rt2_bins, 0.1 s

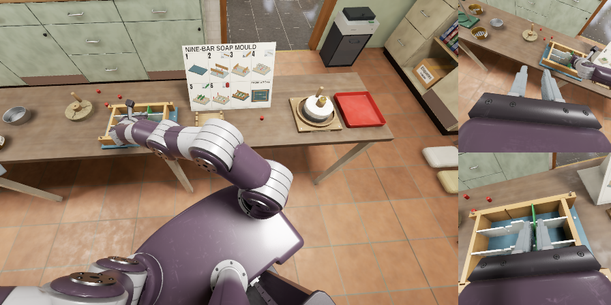R 664 -15 100, 72 -41 -55, -50 -87 -1, 14. L 444 345 363, 80 -21 -57, -27 -96 -2, 31. Base. Camera -4 -34 768, 39 -26 -88, -56 -83 0

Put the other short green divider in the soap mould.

0 123 119 144 128 128 132 201 130 108 119 128 128 112 178 128 128 128
